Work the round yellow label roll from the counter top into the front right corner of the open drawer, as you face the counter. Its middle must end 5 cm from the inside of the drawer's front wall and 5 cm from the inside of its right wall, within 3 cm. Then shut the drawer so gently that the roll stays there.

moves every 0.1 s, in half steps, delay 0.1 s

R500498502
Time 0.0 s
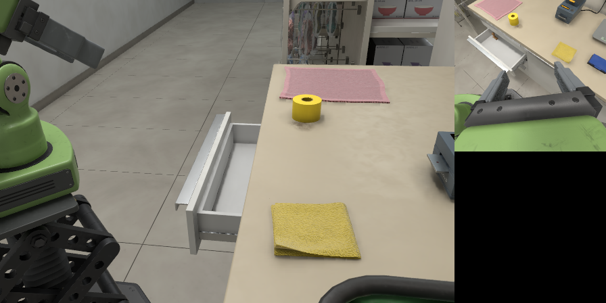C528 R453532388568561540559486421094e376490405

R500502502
R500514500e500516500
R500528500e500534498
R500542502e500544500
R502550502e502542502
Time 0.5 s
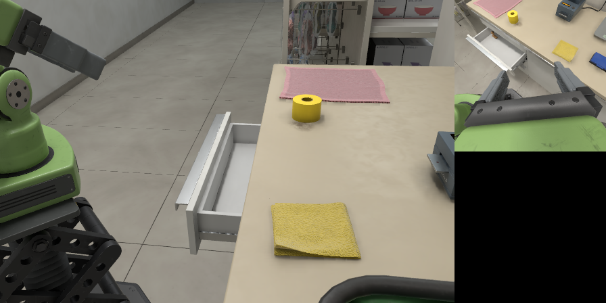C528 R453537388568561540559486421094e376493405

R502550502e502540502
R500542502e500540500
R500538500e500542500
R500536500e500542500
R500538502e500542500
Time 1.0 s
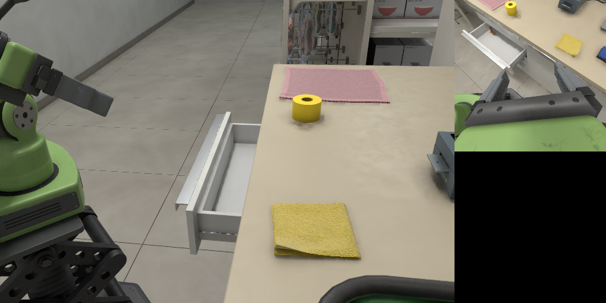C528 R453549388568561540559486421094e376505405

R500540502e500542500
R500540500e500544500
R500536500e498544500
R500526502e498542498
hold
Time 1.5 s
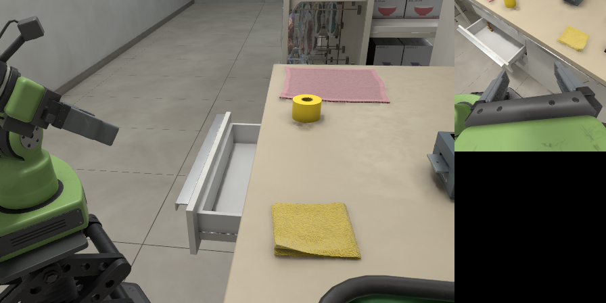C528 R453560388568561540559486421094e376516405

hold
hold
hold
R500500500
R502500500
R509498507498496500500
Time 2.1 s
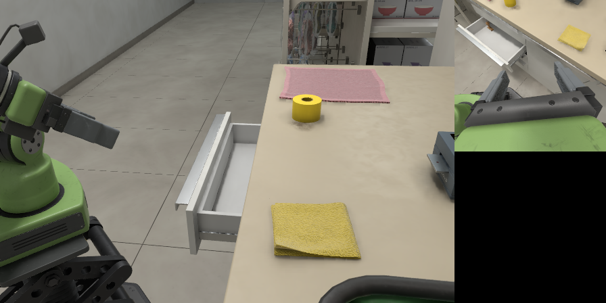C528 R453561388568561540559486421094e376519405

R520496515494490499500
R543494528486478496500
R563492543480468495500
R576490554476462495500
R583490561475458491500
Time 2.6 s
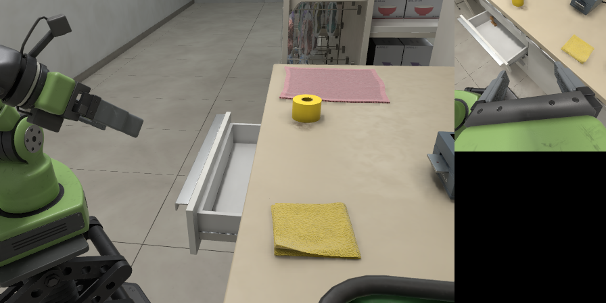C528 R461560394563564545570478432094e382520403

R582492567473458488500
R580494569474458486500
R579494571474458484500
R577496573474458482500
R577498575472460480500
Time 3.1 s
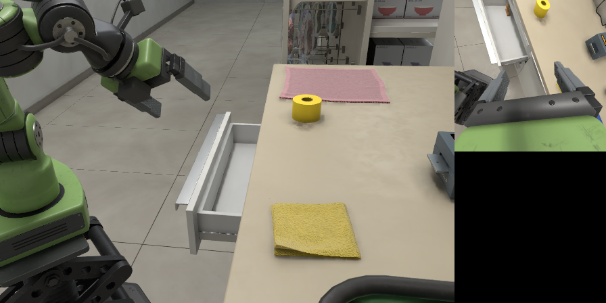C528 R483558412550569551586458472094e400523402

R575498576473460478500
R572500578473460476500
R570504578473460474500
R568506580471460472500
R568508582470460470500
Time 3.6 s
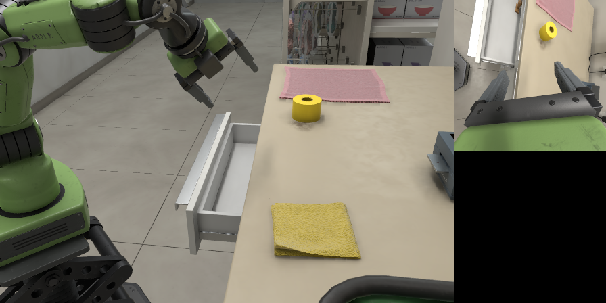C528 R503559433545573552578440518094e419526410

R566510583468460468500
R564514581464460465500
R562518581461462461500
R560520581457462458500
R555524576453462458500
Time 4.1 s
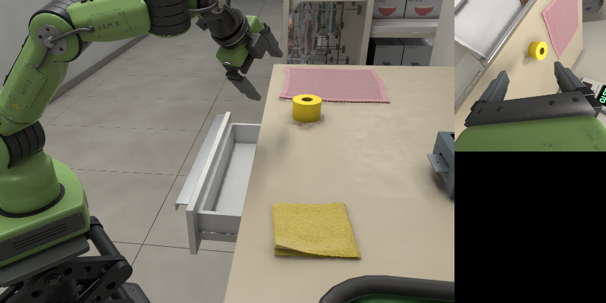C528 R521563456548574547542434562094e433529427

R550528567449464457500
R539530554445470458500
R531530540441474460500
R523530525442478466500
R515528512445484473500
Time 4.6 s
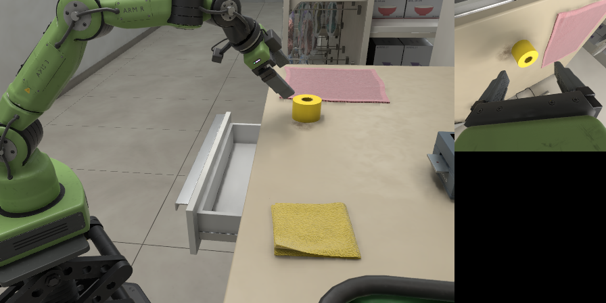C528 R534572474563572529496466594094e434527451

R508520503456490482500
R502512498471496488500e490506545
R501506492487500494500e497504526
hold
hold
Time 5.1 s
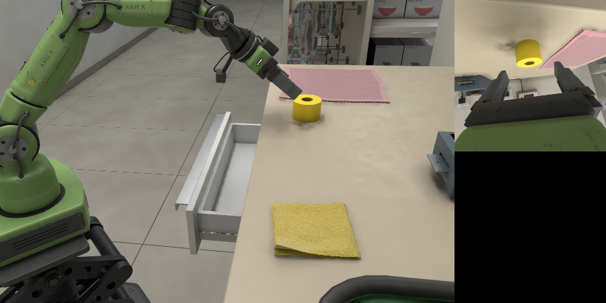C528 R536577476572568512484500599094e430528465

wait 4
R498496498
hold
hold
hold
R504506501
R514516502
R528534504
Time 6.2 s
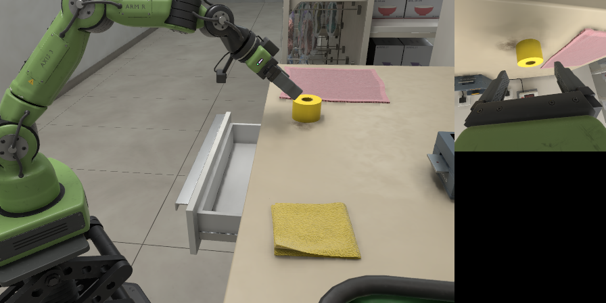C528 R537578476572568512484500599094e431528465

R538546505
R540548503
R536542505
R526530503
R516520502
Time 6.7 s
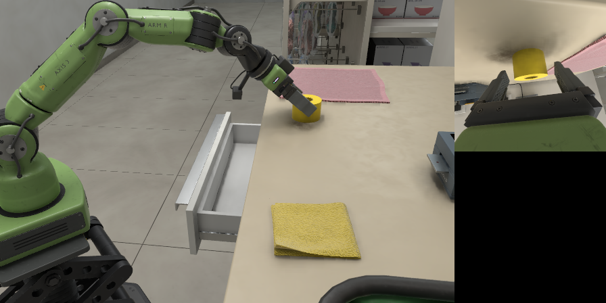C528 R546589477572569512484500599094e441538466

R508508501
R502500498
R498498498
R498498498500500500469
hold
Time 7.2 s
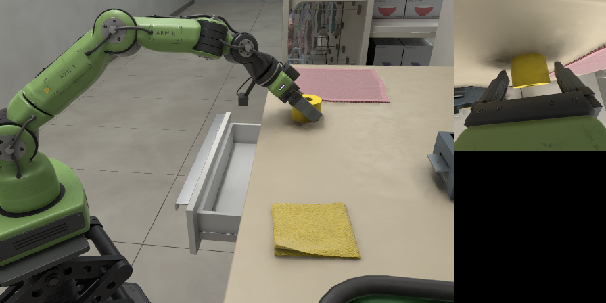C528 R549592478572568512484500599094e443541466

R498498500
hold
hold
hold
hold
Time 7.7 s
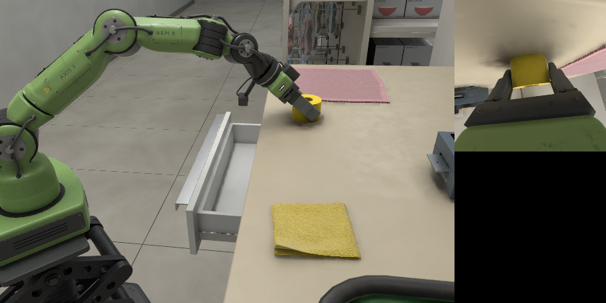C528 R549592478572569512484500599072e443541466

hold
hold
hold
R498494500
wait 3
R496486497
R494470497
R484446496500506500500
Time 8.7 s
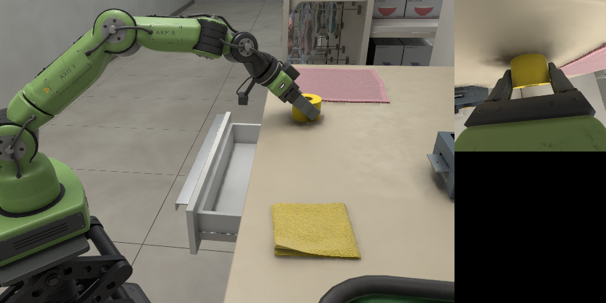C528 R549591478572569512484500599072e443540465

R469430494500514500500
R443440488500530500500
R423464484500544500500
R414482483498552500500
R410490480498554500500
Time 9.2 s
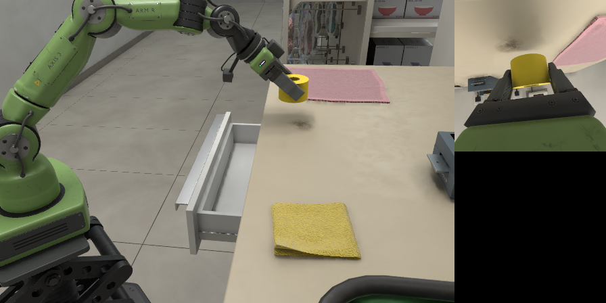C528 R538578476573568497504499600072e431530471

R410496478500554500500
R410498476500554500500
R416504477498556500500
R422514480498556502500
R430528481500554502500
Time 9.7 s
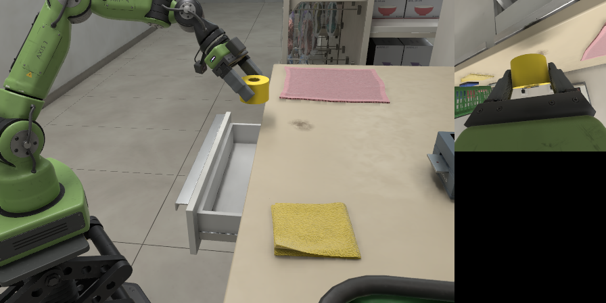C528 R515578470563568463551499586072e415525482

R438540482500554500500
R450556483498554500500
R462570485498554502500
R474586484500552502500
R486598484500550500500
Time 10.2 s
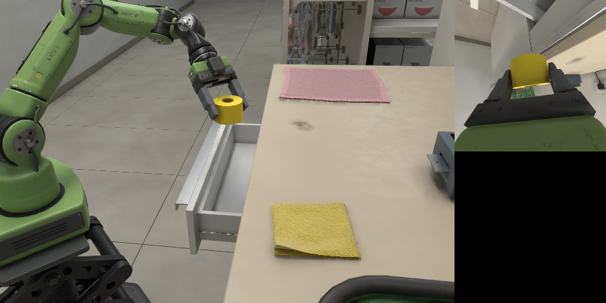C528 R500590466537568437586500551072e418535493

R492604487500550500500
R493604489500548500500
R493604489500546500500
R495604489502544500500
R497604490502538500500
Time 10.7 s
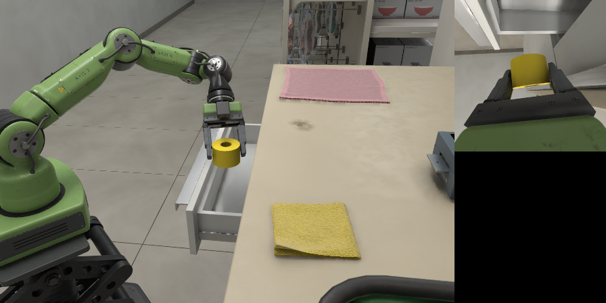C528 R497618463505568427600500507072e435560498

R501602492500530500500
R503600494500520498500
R503596494502512498500
R499588496502508500500
R496578497
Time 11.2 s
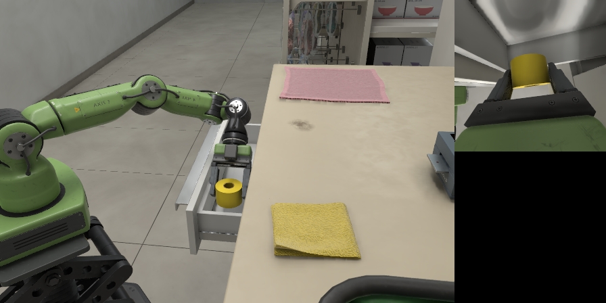C528 R497646462486568428598500481072e447588493

R496558499
R496540499
R498526500
R500518500
hold
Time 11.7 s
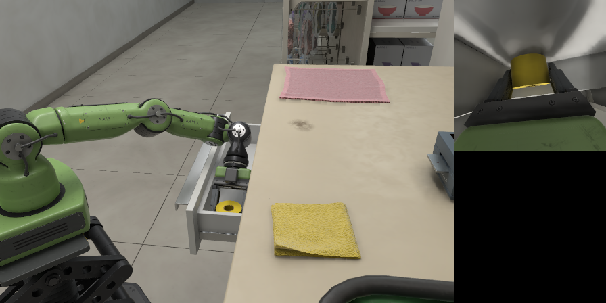C528 R497662461485568428598500480072e448601490

R498500498
hold
hold
R498496498500500500510
R498496498500500500508
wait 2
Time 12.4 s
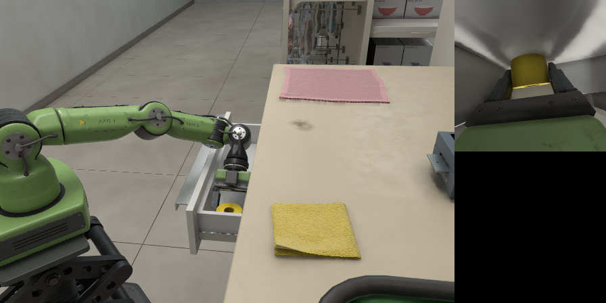C528 R497663461485568428598501480072e448602489

hold
hold
R498496500
R498486500
R500470502
R499444506
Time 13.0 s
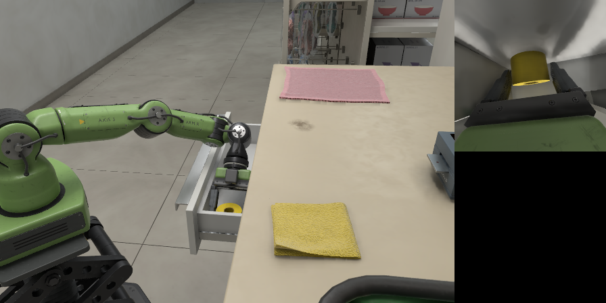C528 R497661462485568428598500480080e448601490

R498422512500498500500
R500404518500494500500
R501396524500492500460
R493402535500484500460
R480414548500472500460
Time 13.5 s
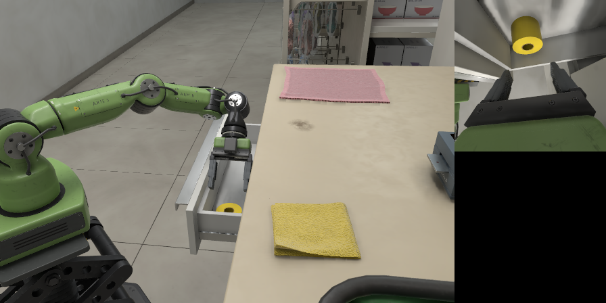C528 R497639467489568428599500485080e445585495

R462442560500460500500
R447470566498452500500
R440486569498448500460e406412538
R438492571500446500460
R438496571500446500460
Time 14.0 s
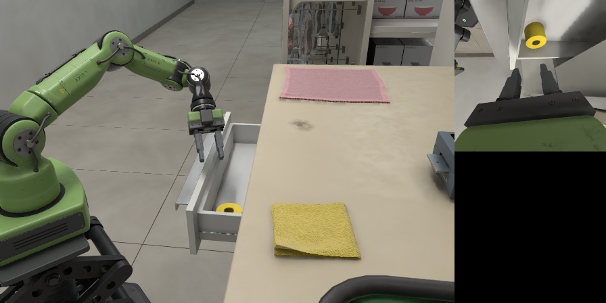C528 R485628484519568429597500526034e425560507

R439496569500448500500
R438496571500448502500
R440500569500448500500
R449520564500448500500
R463542554500450500500
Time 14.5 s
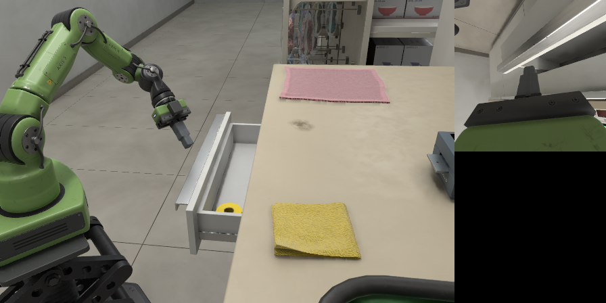C528 R469628503551568447572500569000e404546510

R485564534500460500500
R502574514502472500500
R508560501502482502500
R506536499500490500500
R502516498500496500500
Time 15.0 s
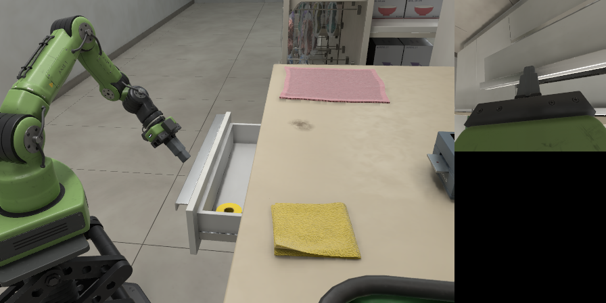C528 R467644510563568464549501587000e400551514

hold
hold
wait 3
R503498496
hold
hold
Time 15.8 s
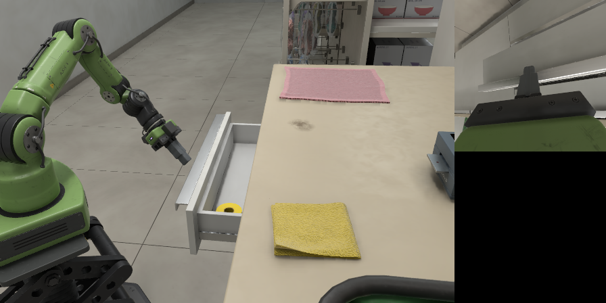C528 R467646510564568464548501588000e401553515

hold
R506496497
R515496496
R523498493
R531498492
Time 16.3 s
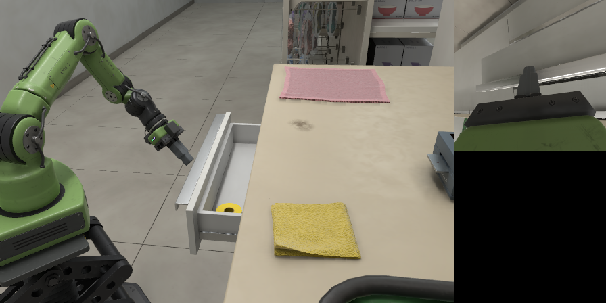C528 R469646509564568464548501587000e402553514

R541498491
R558498489
R568498487
R575498486
R577498486
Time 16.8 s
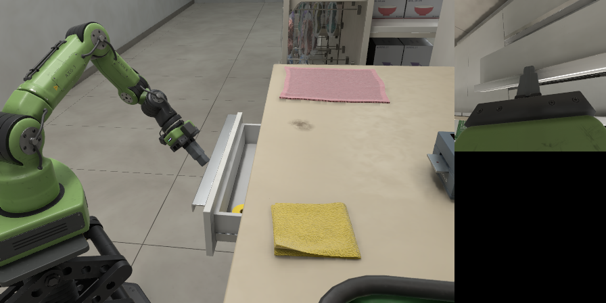C528 R483646507564568464549501587000e409555513

R577498486
R575498486
R575498486
R573498485
R570498487
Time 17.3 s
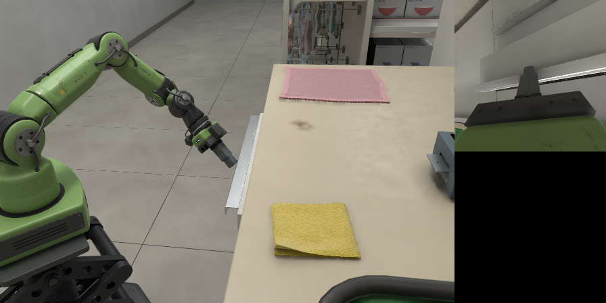C528 R503646504564568464548501587000e421561510

R560498488
R548498490
R533498492
R523498493
R517498494
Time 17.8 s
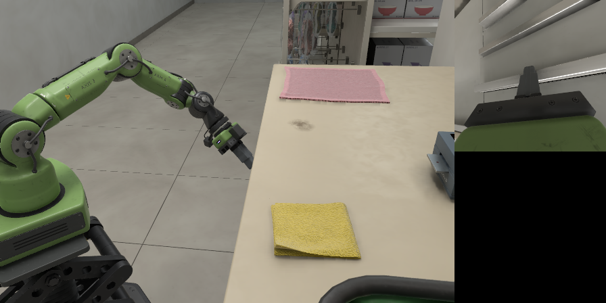C528 R516646502564568464548501587000e430568506

R514498498
R512498498
R511498495
hold
hold
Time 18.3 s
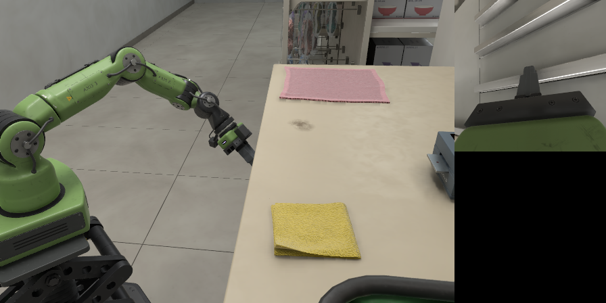C528 R520646502564568464548501588000e432570505

R492494499
R478488501500500500540
R453480506500500500540
R434472509500500500540
R426466510500500500540
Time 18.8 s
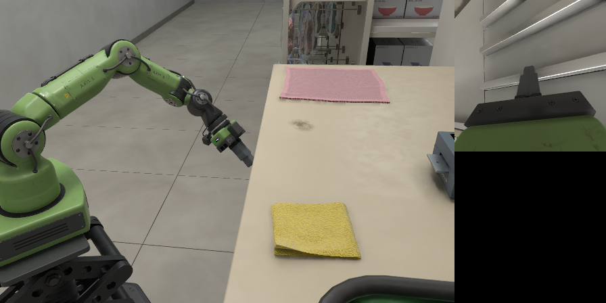C528 R513643502564568464548501588000e429566506

R428468509500500500540
R447476507500502500540
R467484504500502502540
R484492500500500502540
R494496497500500500530
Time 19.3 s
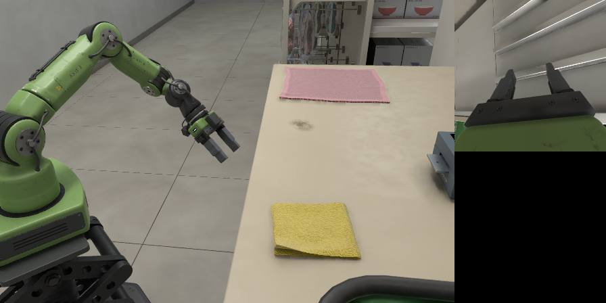C528 R499637505564568464548501588071e419554508

hold
hold
hold
hold
hold
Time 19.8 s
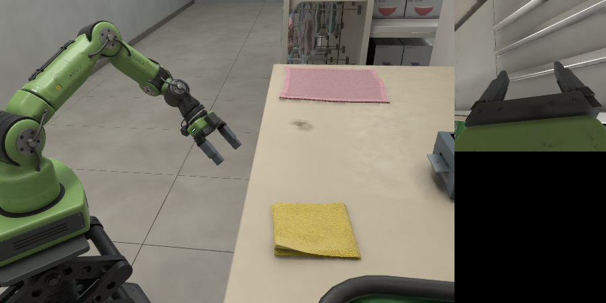C528 R499637505564568464548501588094e418554508

hold
hold
hold
hold
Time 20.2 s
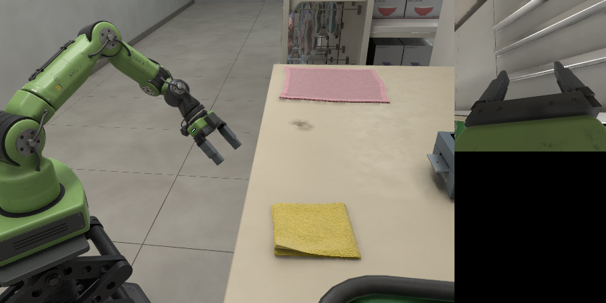C528 R499637505564568464548501588094e418554508

hold
hold
hold
hold
hold
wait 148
done
